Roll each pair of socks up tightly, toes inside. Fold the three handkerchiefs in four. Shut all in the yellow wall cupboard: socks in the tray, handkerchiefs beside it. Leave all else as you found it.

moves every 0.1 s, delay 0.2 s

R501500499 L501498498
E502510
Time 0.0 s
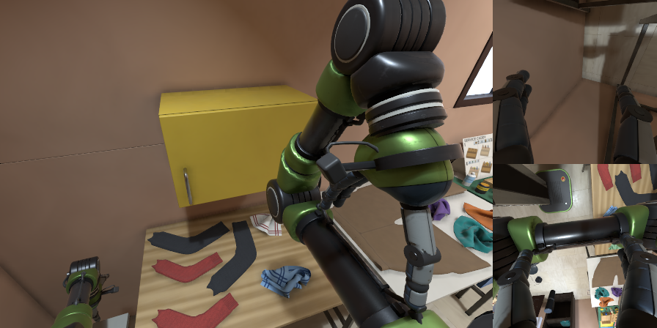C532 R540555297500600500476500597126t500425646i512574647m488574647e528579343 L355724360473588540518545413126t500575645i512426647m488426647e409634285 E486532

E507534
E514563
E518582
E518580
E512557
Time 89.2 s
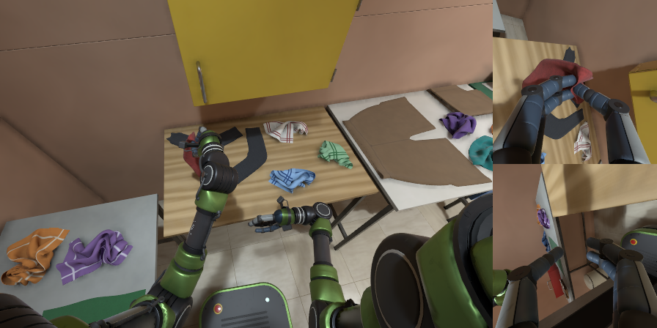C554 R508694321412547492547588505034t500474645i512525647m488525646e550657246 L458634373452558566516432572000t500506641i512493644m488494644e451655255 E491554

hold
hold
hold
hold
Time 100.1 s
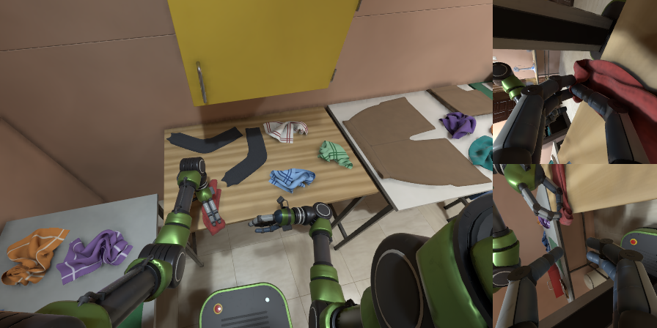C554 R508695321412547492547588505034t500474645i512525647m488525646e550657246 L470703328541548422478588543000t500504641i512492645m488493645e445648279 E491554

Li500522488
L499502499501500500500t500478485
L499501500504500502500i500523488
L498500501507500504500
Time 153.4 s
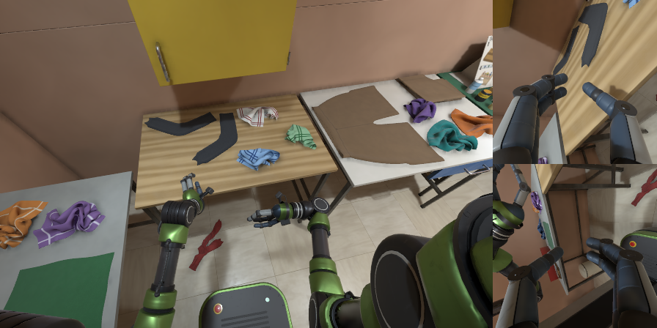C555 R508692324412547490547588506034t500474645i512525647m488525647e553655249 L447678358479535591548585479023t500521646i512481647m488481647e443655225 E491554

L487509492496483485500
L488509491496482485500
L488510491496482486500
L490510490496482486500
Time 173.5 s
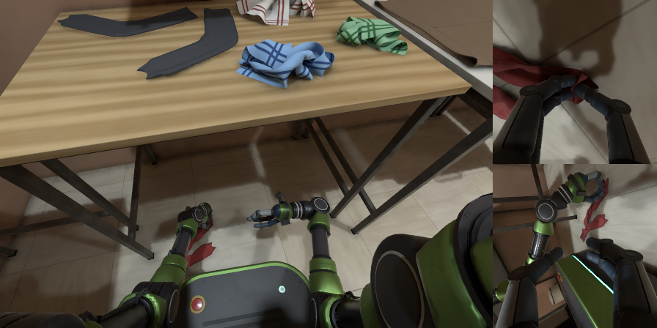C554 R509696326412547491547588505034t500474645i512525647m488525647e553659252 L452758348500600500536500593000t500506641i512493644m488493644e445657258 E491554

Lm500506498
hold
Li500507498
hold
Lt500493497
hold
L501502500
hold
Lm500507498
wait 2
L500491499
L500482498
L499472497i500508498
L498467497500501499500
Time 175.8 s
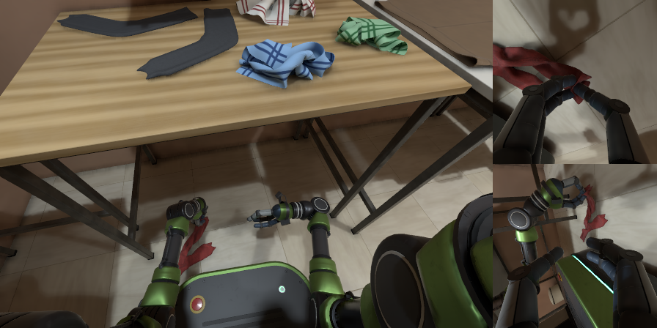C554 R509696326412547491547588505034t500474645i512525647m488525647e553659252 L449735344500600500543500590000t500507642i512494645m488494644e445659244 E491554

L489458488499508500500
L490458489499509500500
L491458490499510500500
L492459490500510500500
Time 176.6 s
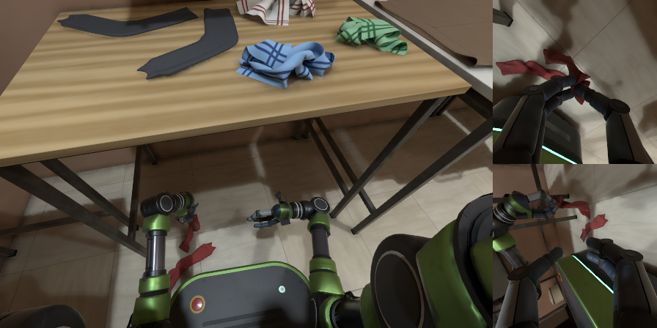C554 R509696326412547491547588505034t500474645i512525647m488525647e553659252 L443708336500600501560499580000t500507642i512494645m488494644e445659237 E491554

L494467493499509500500
L495470495500508500500
L496479496
L498488498
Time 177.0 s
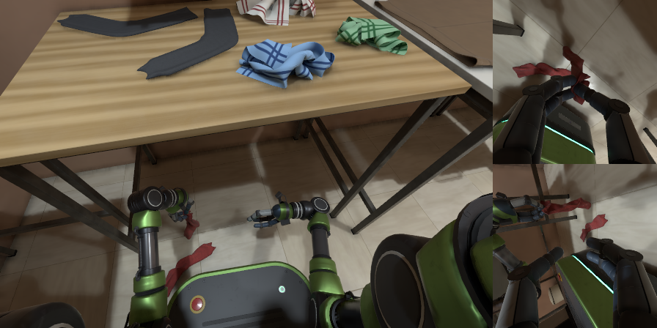C554 R509696326412547491547588505034t500474645i512525647m488525647e553659252 L440696334500600500569499573000t500507642i512494645m488494644e445659238 E491554

hold
hold
hold
hold
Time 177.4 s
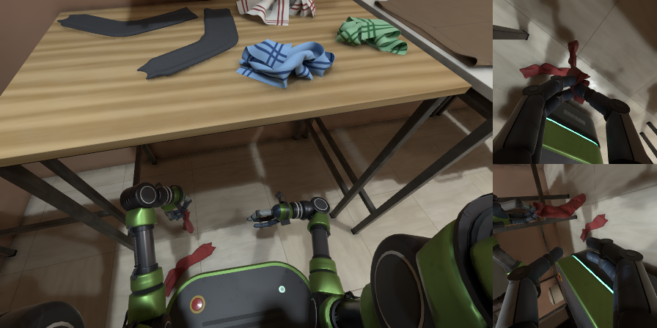C554 R509696326412547491547588505034t500474645i512525647m488525647e553659252 L439691333500600501572499570000t500507642i512494645m488494644e445659239 E491554

hold
hold
L494501498501506505500
L488502496502512510500
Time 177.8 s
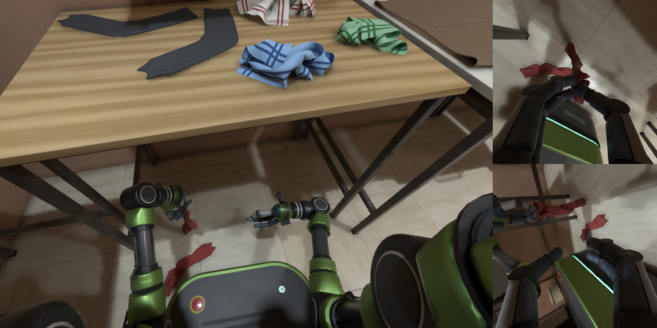C554 R509696326412547491547588505034t500474645i512525647m488525647e553659252 L439691333500600500572499570000t500507642i512494645m488494644e445659240 E491554

L483502495502516514500
L482501496502518515500
L482501496502519516500
L482500497502519516500
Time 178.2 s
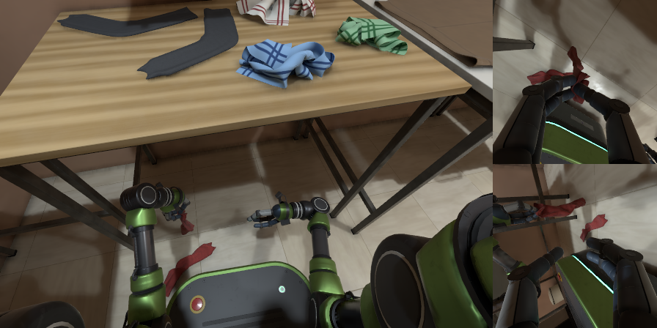C554 R509696326412547491547588505034t500474645i512525647m488525647e553659252 L436691332492600502578505562000t500507642i512494645m488494644e445659239 E491554

L483499497502519515500
L484498499502519514500
L485498499502520514500
L486498500501520514500
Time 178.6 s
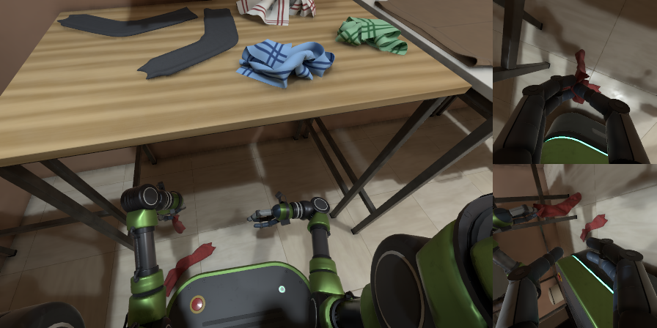C554 R509696326412547491547588505034t500474645i512525647m488525647e553659252 L430692331475597508588519544000t500507642i512494645m488494644e445659238 E491554

L487497500501520514500
L487497501500520514500
L488496501500520513500
L489496502500521513500
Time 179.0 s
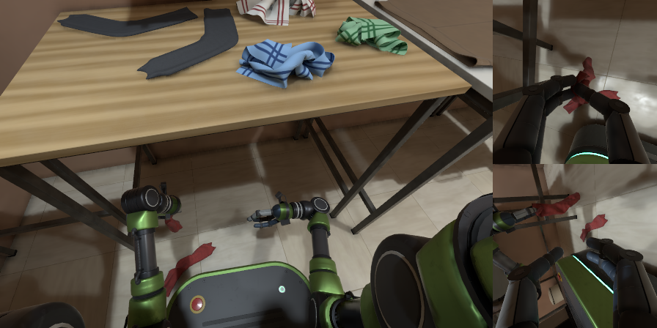C554 R509696326412547491547588505034t500474645i512525647m488525647e553659252 L425691331463591517592532524000t500507642i512494645m488494644e445659237 E491554

L491496502500521512500
L492496503500521512500
L493495504499521512500
L493495504499521511500
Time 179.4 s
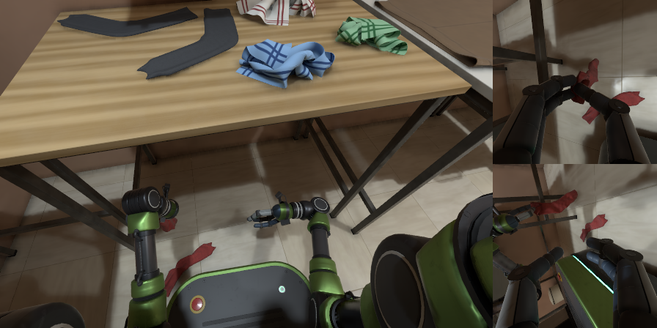C554 R509696326412547491547588505034t500474645i512525647m488525647e553659252 L421690332455585527589546503000t500507642i512494645m488494644e446659236 E491554

L494495504499521511500
L495496504499521511500
L497496504498522511500
L498496505498522511500
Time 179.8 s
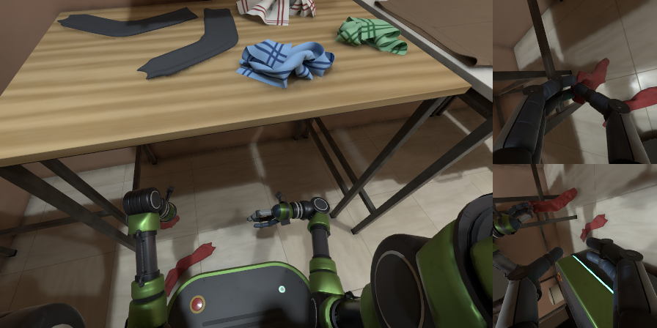C554 R509696326412547491547588505034t500474645i512525647m488525647e553659252 L418688334452580538580557481000t500507642i512494645m488494644e446659235 E491554

L498496505498522510500
L499497505498522510500
L500497505498522510500
L501497505497522510500
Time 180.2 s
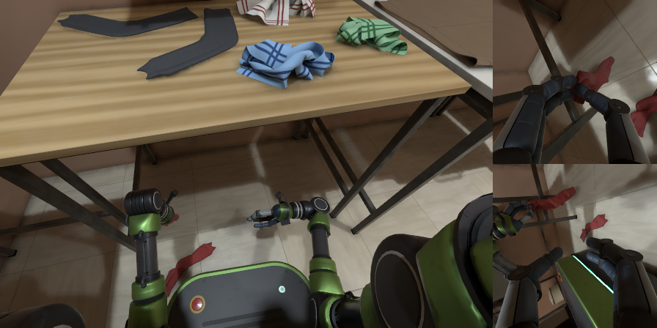C554 R509696326412547491547588505034t500474645i512525647m488525647e553659252 L417687336454574548565565462000t500506642i512494645m488494644e446659234 E491554

L501497505497522510500
L501497505497522510500
L502497505497522509500
L503497505497522509500
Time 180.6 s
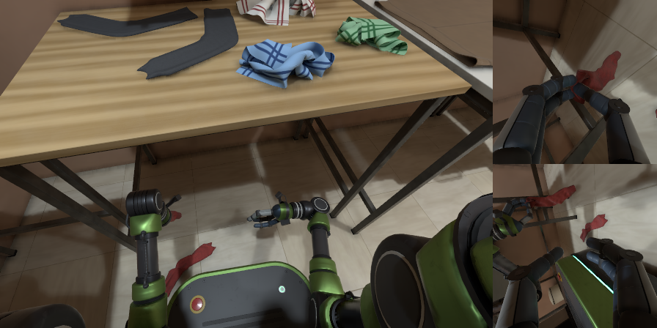C554 R509696326412547491547588505034t500474645i512525647m488525647e553659252 L418686338459571557546570445000t500506642i512494645m488494644e446659234 E491554

L503498504497522509500
L503498504496522509500
L504499503496521509500t500492497
L504500503495521509500
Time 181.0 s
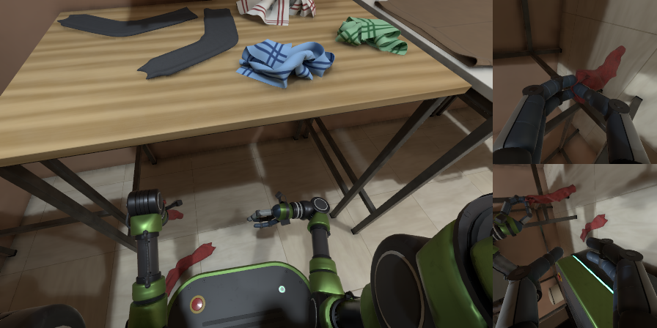C554 R509696326412547491547588505034t500474645i512525647m488525647e553659252 L418685340467569564523572434000t500506642i512494645m488494644e446659234 E491554

L504501502494521509500
L504501501494522509500t500491496m500507497
L504502500494522509500i500508496
L504502500493522509500
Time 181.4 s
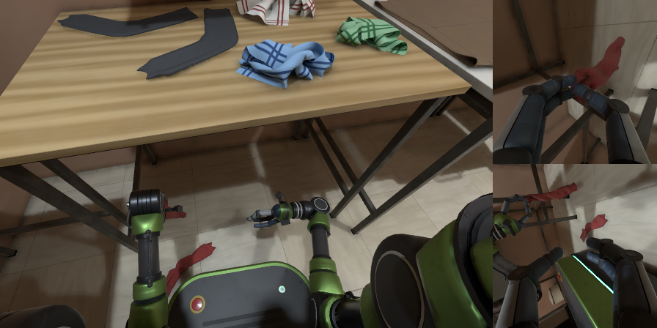C554 R509696326412547491547588505034t500474645i512525647m488525647e553659252 L420685341476570567498569428000t500506642i512494645m488494644e446659234 E491554

L503503499493521509500
L503503499492521509500
L503503498492521509500
L503503498491521509500
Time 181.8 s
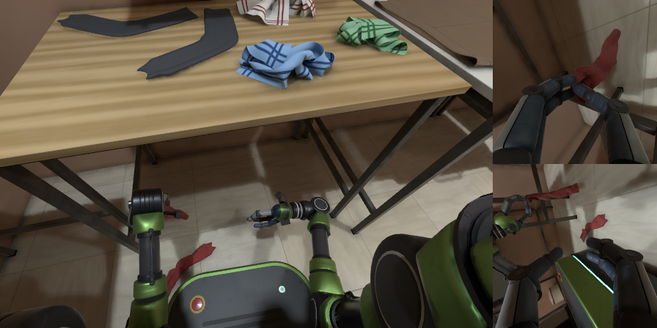C554 R509696326412547491547588505034t500474645i512525647m488525647e553659252 L421686341486573567473562426000t500506642i512493645m488494644e445659235 E491554

L502504497491521509500
L501504497491520508500
L500504496490520508500
L500504496490520508500
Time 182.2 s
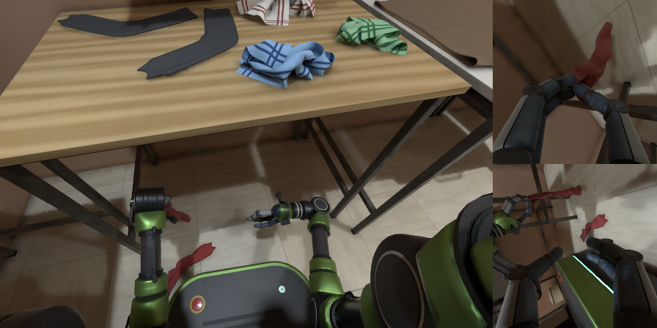C554 R509696326412547491547588505034t500474645i512525647m488525647e553659252 L423688340494579562450551430000t500506642i512493645m488494644e445659236 E491554

L499504495490520509500
L499504494490520509500
L497504494489520509500
L497504494489520509500
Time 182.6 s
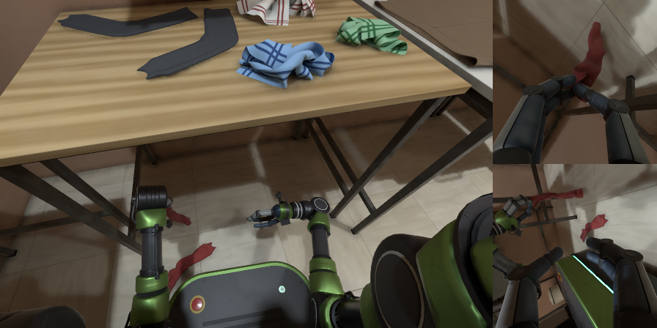C554 R509696326412547491547588505034t500474645i512525647m488525647e553659252 L423690339500585553430538439000t500506642i512493645m488494644e445659238 E491554

L496503494488519509500
L495502494488519509500
L494502494488519509500
L493502494488519509500
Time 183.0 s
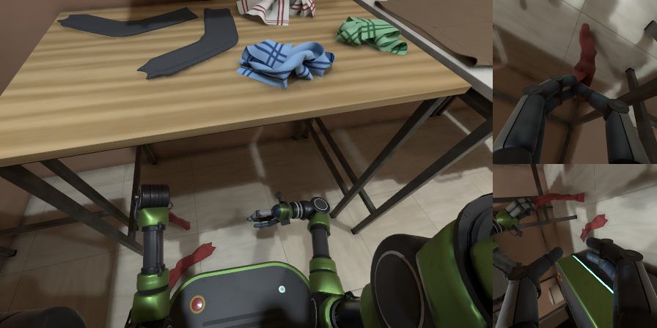C554 R509696326412547491547588505034t500474645i512525647m488525647e553659252 L422691336502591542415523453000t500506642i512493645m488494644e445659239 E491554

L492501494488519509500
L491500495488517509500
L493499496491512506500
hold
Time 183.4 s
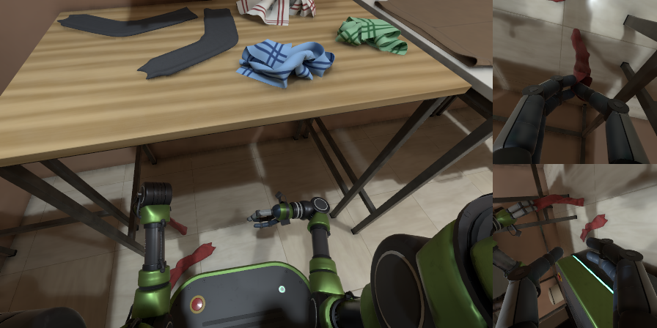C554 R509696326412547491547588505034t500474645i512525647m488525647e553659252 L420692334500596528405508471000t500506642i512493645m488494644e445659241 E491554

hold
L500500500
hold
hold
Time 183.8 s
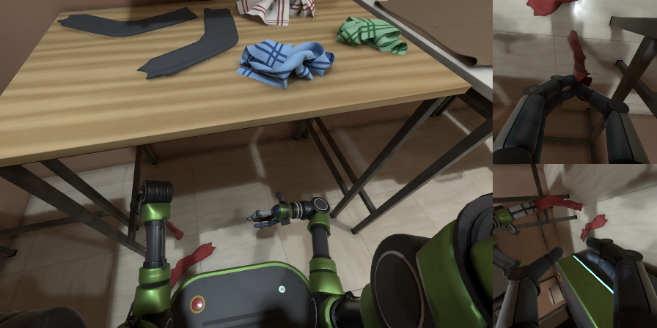C554 R509696326412547491547588505034t500474645i512525647m488525647e553659252 L418692333497598521402501481000t500506642i512493645m488494644e445659242 E491554

hold
hold
hold
hold
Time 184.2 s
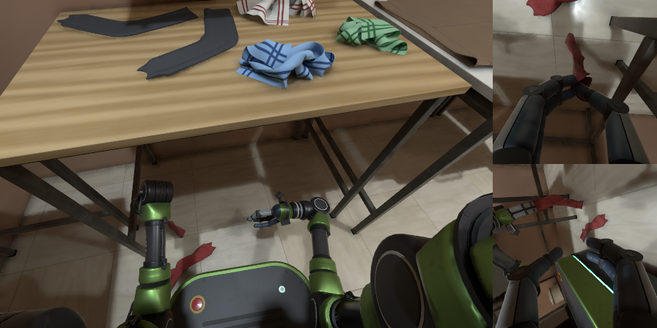C554 R509696326412547491547588505034t500474645i512525647m488525647e553659252 L418692333497598521402501481000t500506642i512493645m488494644e445659242 E491554

hold
hold
hold
hold
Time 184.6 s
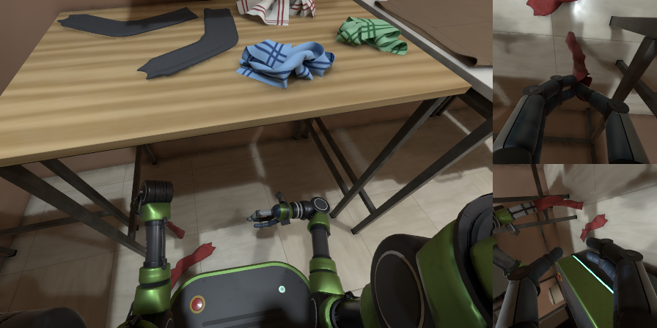C554 R509696326412547491547588505034t500474645i512525647m488525647e553659252 L418692333497598521402501481000t500506642i512493645m488494644e445659242 E491554

hold
hold
hold
hold
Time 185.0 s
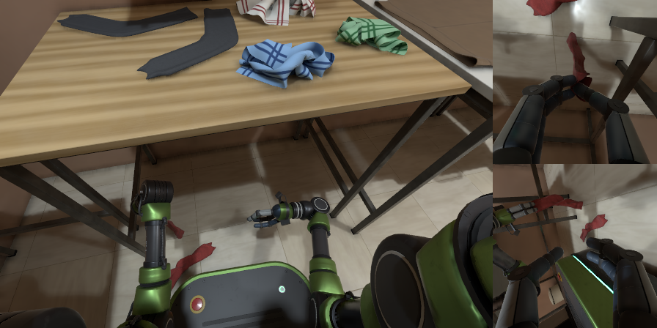C554 R509696326412547491547588505034t500474645i512525647m488525647e553659252 L418692333497598521402501481000t500506642i512493645m488494644e445659242 E491554

hold
hold
hold
hold
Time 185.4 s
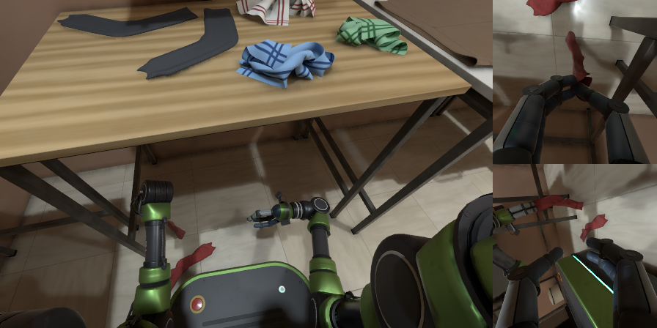C554 R509696326412547491547588505034t500474645i512525647m488525647e553659252 L418692333497598521402501481000t500506642i512493645m488494644e445659242 E491554

hold
hold
hold
hold
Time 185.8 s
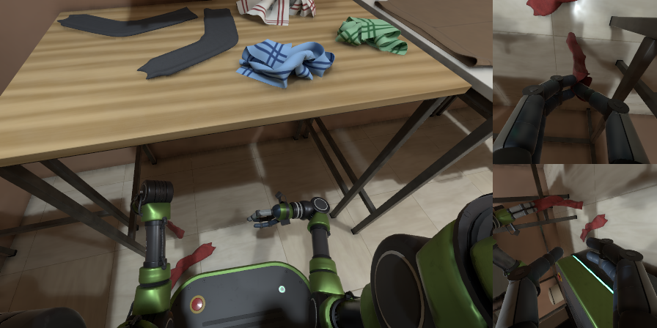C554 R509696326412547491547588505034t500474645i512525647m488525647e553659252 L418692333497598521402501481000t500506642i512493645m488494644e445659242 E491554

hold
hold
hold
hold
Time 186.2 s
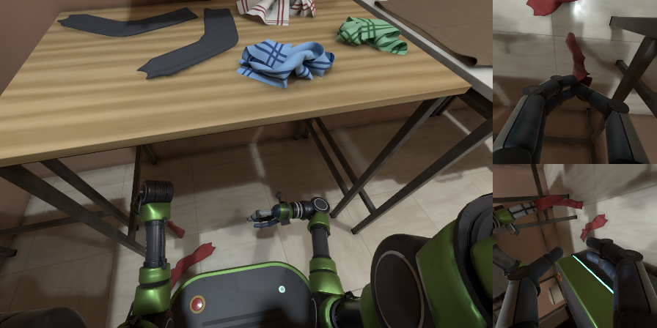C554 R509696326412547491547588505034t500474645i512525647m488525647e553659252 L418692333497598521402501481000t500506642i512493645m488494644e445659242 E491554

hold
hold
hold
L501500500
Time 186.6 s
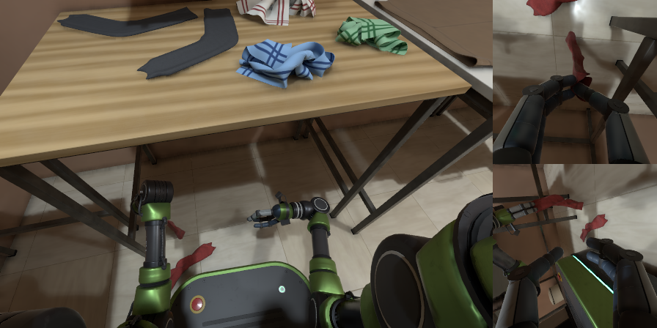C554 R509696326412547491547588505034t500474645i512525647m488525647e553659252 L418692333497598521402501481000t500506642i512493645m488494644e445659242 E491554

R503498501500502499500 L506505501
R507498501500504499500 L511512502
R511497502500506498500 L516517503
R512497502500506498500 L518520503
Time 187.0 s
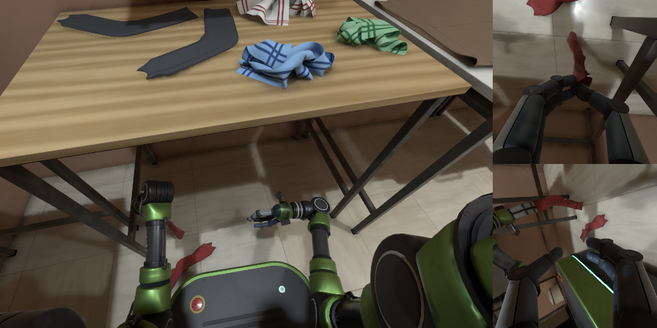C554 R509696327412548492547588505034t500474645i512525647m488525647e553659252 L419693334497598521402501481000t500506642i512493645m488494644e445659242 E491554

R513496503500507497500 L520521504
R513496503500507497500 L520522504
R514495504500508497500 L521523505
R515495503500508497500 L522524505500501500500
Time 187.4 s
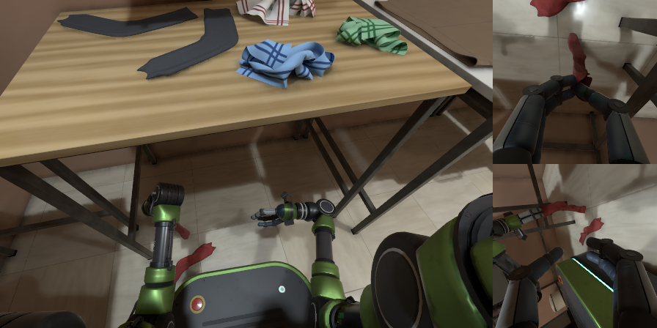C554 R513695328413550498550587501034t500474645i512525647m488525647e552659249 L425700335497598520402501481000t500506642i512493645m488494644e445659242 E491554

R515495504500508497500 L523525505
R515496504500508497500 L524525504
R515496504499508497500 L525526504499500500500
R514496503499508497500 L526526505
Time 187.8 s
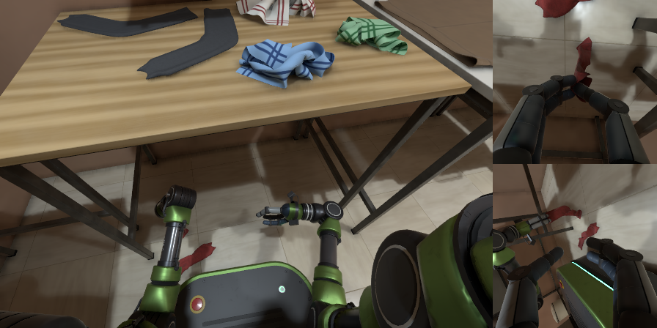C554 R518694329415553506553585497034t500474645i512525647m488525647e551658246 L432708337497598520402501481000t500506642i512493645m488494644e445659242 E491554

R514496503500508497500 L526526505499500499500
R513496503500508498500 L526526505499500499500
R512496503500507498500 L526527505
R510496502500506498500 L527527505
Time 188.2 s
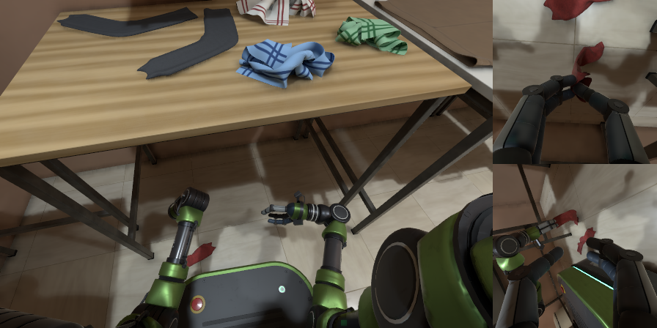C554 R523693331418556513555583491034t500474645i512525647m488525647e549658243 L440717338497598519402501481000t500506642i512493645m488494644e446659245 E491554

R507497502 L527527505499500499500
L526527505
L525527505
L525527505499500500500
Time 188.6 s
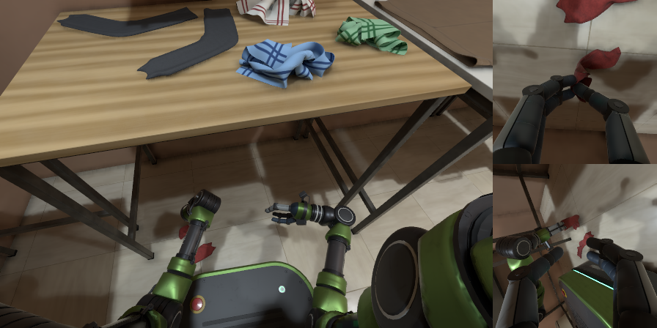C554 R526692331420557518556582488034t500474645i512525647m488525647e548658242 L449726340497598518402501481000t500506642i512493645m488494644e447658250 E491554

L524527504
L524527504499501500500
L523526504499501499500
L522526504499500499500
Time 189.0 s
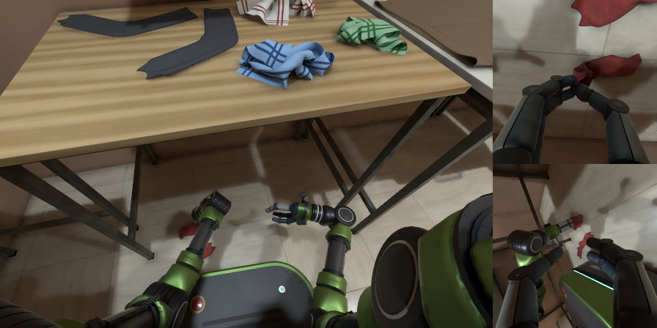C554 R526692332420557518556582487034t500474645i512525647m488525647e548658242 L457735342497599517402500481000t500506642i512494645m488494644e450657256 E491554

L522525504499500499500
L521524504
L520523504499500500500
L519522504499500500500
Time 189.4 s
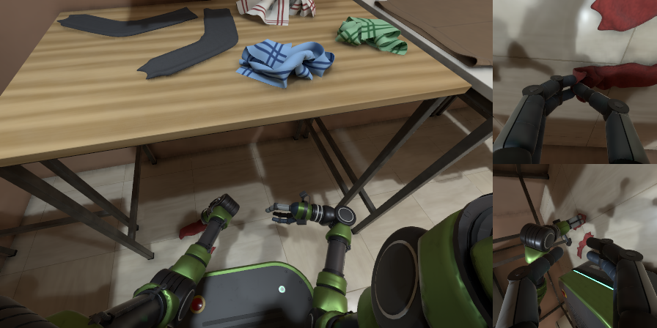C554 R526692332420557518556582487034t500474645i512525647m488525647e548658242 L465744343498599516402501481000t500506642i512494645m488494644e454655263 E491554

L517521504
L516519503499500499500
L511513502
L506506501
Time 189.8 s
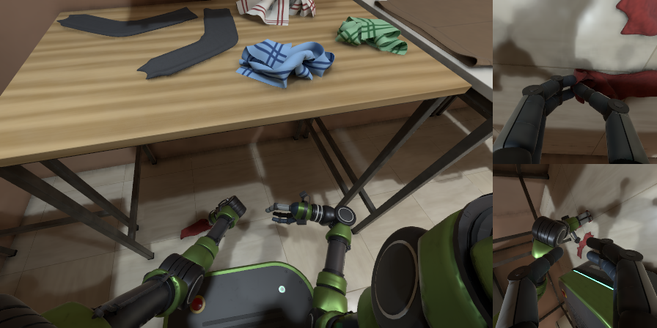C554 R526692332420557518556582487034t500474645i512525647m488525647e548658242 L471752344498599515402500481000t500506642i512494645m488494644e459652271 E491554

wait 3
L500499500
Lt500496499i500504498m500503499
L500498500t500504501i500497500m500496501
Lt500510503i500492501m500491502
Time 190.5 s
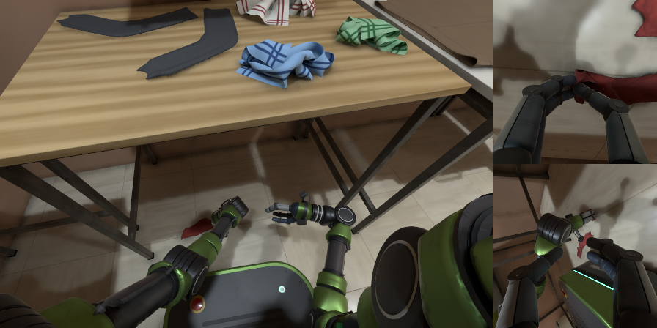C554 R526692332420557518556582487034t500474645i512525647m488525647e548658242 L473754345498599514402501481000t500506642i512494645m488494644e462650276 E491554

L500497500t500513503i500489502m500488502
Lt500509502i500492501m500492501
Lt500507501i500493501m500493501
L500497500i500495500m500496500
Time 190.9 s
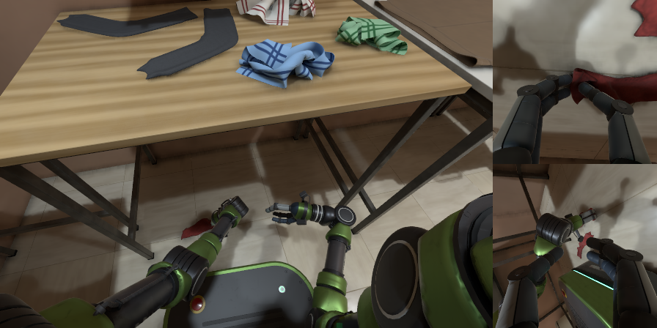C554 R526692332420557518556582487034t500474645i512525647m488525647e548658242 L473754345498599514402501481014t500516645i512485646m488485646e461650275 E491554

L502491499t500504500i500495500m500496500
L504484499t500504500i500496500m500496500
L506479498i500497500
L506477498t500504500i500496500m500496500
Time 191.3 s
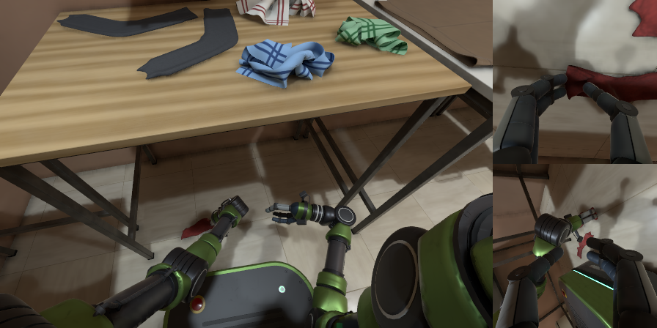C554 R526692332420557518556582487034t500474645i512525647m488525647e548658241 L473752345498599514402501481025t500522645i512479646m488480647e461650274 E491554

L506476498
L505478498500499500500
L502484501503493497500
L499491504506487494500
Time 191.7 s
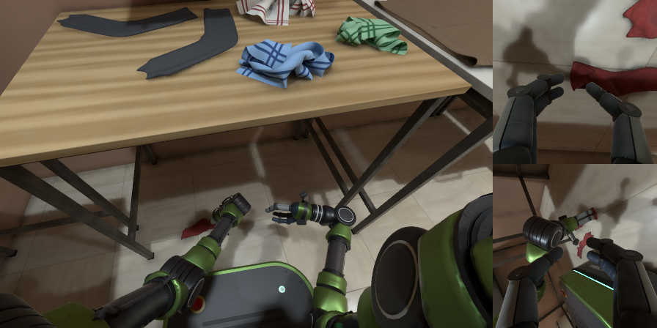C554 R526692332420557518556582487034t500474645i512525647m488525647e548658242 L475745344498599514402501481033t500526645i512475646m488476647e460653270 E491554

L496496505508482492500
L495498506509479491500
L494498505509478491500
L493498505509478491500
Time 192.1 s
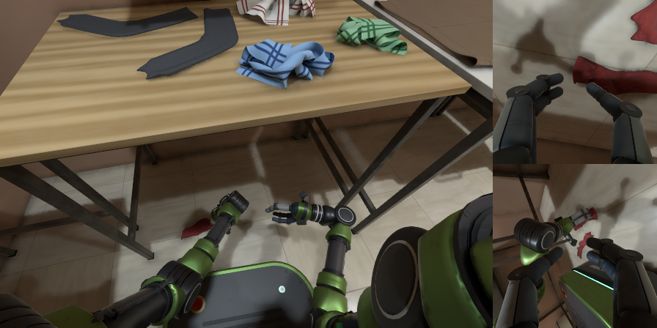C554 R526692332420557518556582487034t500474645i512525647m488525647e548658242 L475742345502598520406509467034t500526645i512475646m488475647e458654267 E491554

L492497504509478492500
L492497504508478492500
L490497503507477492500
L490498503507477492500
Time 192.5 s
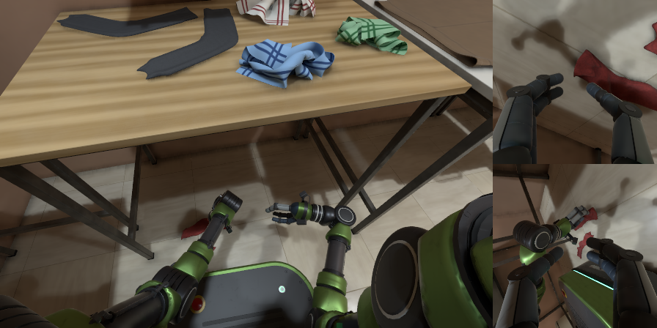C554 R526692332420557518556582487034t500474645i512525647m488525647e548658242 L473741347505595531418522447034t500526645i512475646m488475647e455655264 E491554

L489497502507477492500
L489498500506477492500
L488498499506477492500
L488498499505476493500
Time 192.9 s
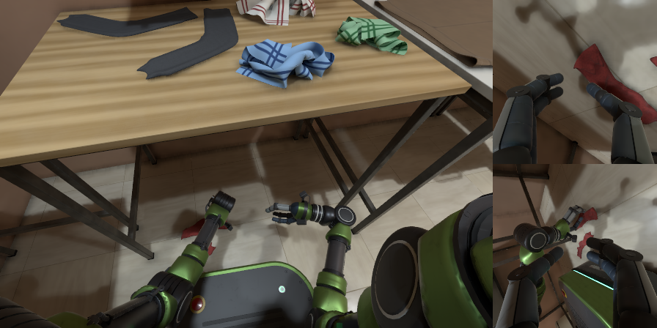C554 R526692332420557518556582487034t500474645i512525647m488525647e548658242 L470740348504592540437533429034t500526645i512475646m488475647e453656261 E491554

L487498497504476493500
L487498496504476493500
L487499495503476493500
L487500494503477494500
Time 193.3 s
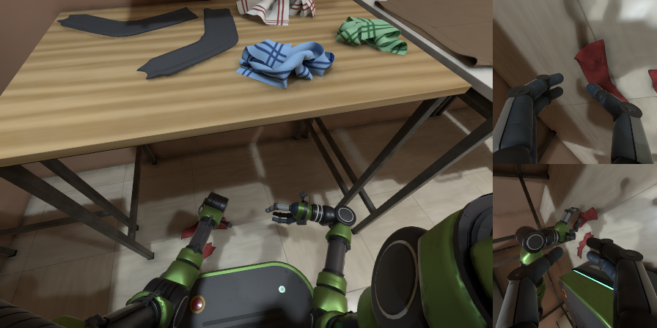C554 R526692332420557518556582487034t500474645i512525647m488525647e548658242 L466740348500589545462542418034t500526645i512475646m488475647e450657258 E491554

L491500495502484495500
L495500497501491497500
hold
hold
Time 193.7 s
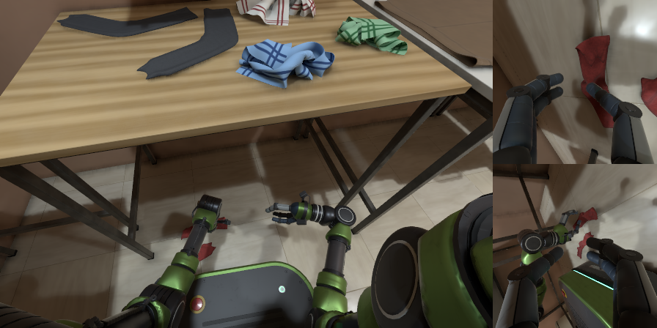C554 R526692332420557518556582487034t500474645i512525647m488525647e548658242 L462740346495588548485546413034t500526645i512475646m488475647e449657255 E491554

hold
L496500497500493498500
L491500493501485496500
L488501490501478495500
L487502488500476494500
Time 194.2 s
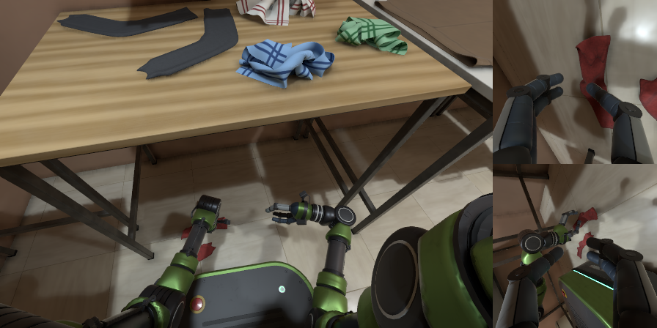C554 R526692332420557518556582487034t500474645i512525647m488525647e548658242 L461740346494588547488546412034t500526645i512475646m488475647e448658255 E491554

L488503487500476494500
L488503485499476494500
L489503485499476494500
L489503486499475494500
